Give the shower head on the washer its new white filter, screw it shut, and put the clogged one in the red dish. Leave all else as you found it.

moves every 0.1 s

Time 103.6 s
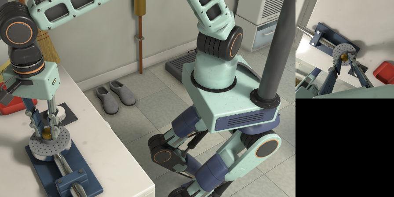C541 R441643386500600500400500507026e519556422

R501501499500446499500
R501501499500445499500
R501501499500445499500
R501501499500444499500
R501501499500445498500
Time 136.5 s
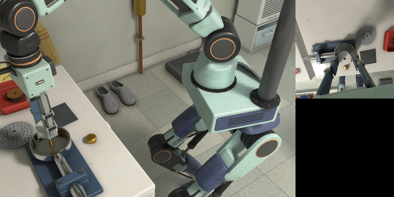C541 R441638386500600500435500576046e492562456

R500501500
R500502500
R500505500
R500507501
R500510501
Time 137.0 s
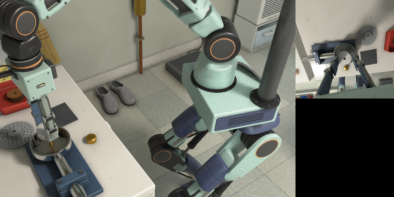C541 R441641386500600500435500576046e492563456

R500512500
R500519500
R500525500
R500524500
R501518500
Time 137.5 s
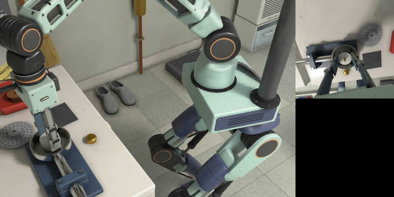C541 R441650386500600500435500576046e490565456

R501514500
R500512500
R500508500
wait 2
R500504500
R500502500500500500510
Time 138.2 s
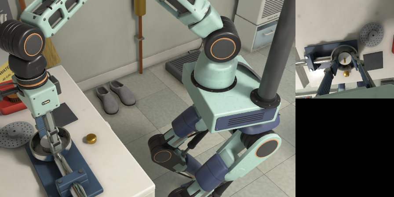C541 R441651386500600500435500576046e489565456

R500501500500500500509
hold
hold
hold
hold
R500491500
